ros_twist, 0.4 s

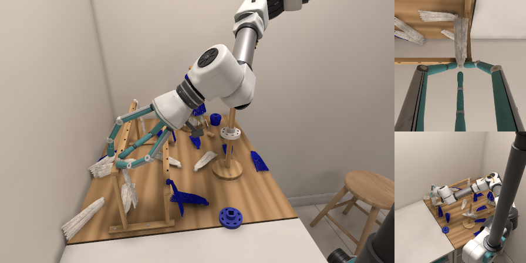R 766 -311 218, 73 -20 -65, 54 75 38, 19, tips 0 -15 200, 14 8 199, -14 8 200. Base. Camera 765 137 518, -34 -80 -49, -92 39 1

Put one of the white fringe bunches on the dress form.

twist: {linear: {x: 0.002, y: 0.000, z: -0.002}, angular: {x: 0.00, y: 0.00, z: 0.00}}
gripper: {position: 0.016}
thumb: {thumb_x: 0.000, thumb_y: -0.005, thumb_z: 0.001}
index: {index_x: 0.001, index_y: -0.001, index_z: 0.001}
middle: {middle_x: -0.001, middle_y: 0.002, middle_z: 0.001}
cmd_vel: {linear: {x: 0.000, y: 0.000}, angular: {z: 0.000}}
